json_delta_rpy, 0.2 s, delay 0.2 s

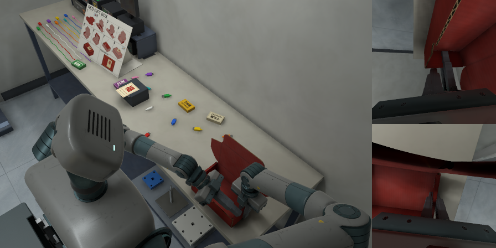R 527 -112 862, 0 -1 -100, -1 -100 1, 9. L 482 -109 925, 27 -81 -52, 94 33 -2, 0. Base. Camera -39 -393 1988, 46 51 -73, 74 -67 1

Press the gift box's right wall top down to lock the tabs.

{"right": {"grip": 0.03}, "left": {"position": {"x": 0.0, "y": -0.3, "z": -1.1}}}
